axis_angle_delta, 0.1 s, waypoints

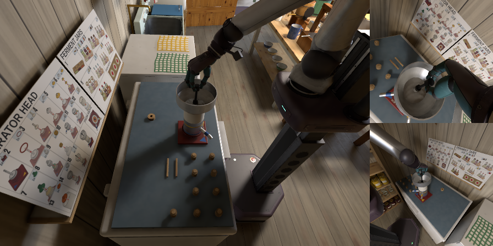R 488 -8 320, 3 4 -100, 95 30 4, 15, tips 15 29 124, 24 59 126, 7 60 125, -10 43 56, -22 42 51. Base. Camera 562 585 801, -4 -64 -77, -100 1 4

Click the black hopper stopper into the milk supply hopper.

position: 0.0 0.0 -0.3; rotation: -0.41 0.91 -0.01 0.5; gripper: 0.2; thumb: 0.3 2.3 -0.8; index: -0.2 -1.2 -0.4; middle: -0.1 -1.1 -0.5; ring: 0.0 0.0 0.0; little: 0.0 0.0 0.0
base: 0.0 -0.1 0.0
